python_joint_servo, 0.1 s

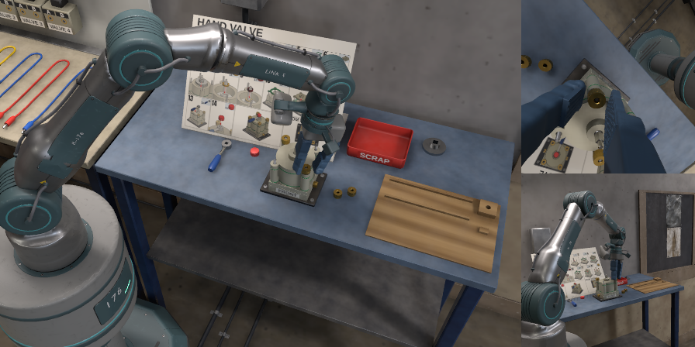R joints -34 36 80 1 76 -83, 505 326 118, -18 -9 -98, -88 -44 21, 29. Torso joints 110. Base. Camera 730 -508 1055, -24 62 -75, 94 35 -1
arm.servo_j([-0.592, 0.624, 1.402, 0.024, 1.318, -1.451])
arm.gripper.move(0.029)
torso.move(0.110)
base.move(0.000, 0.000, 0.000)

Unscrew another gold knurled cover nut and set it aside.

arm.servo_j([-0.561, 0.605, 1.435, 0.131, 1.270, -0.998])
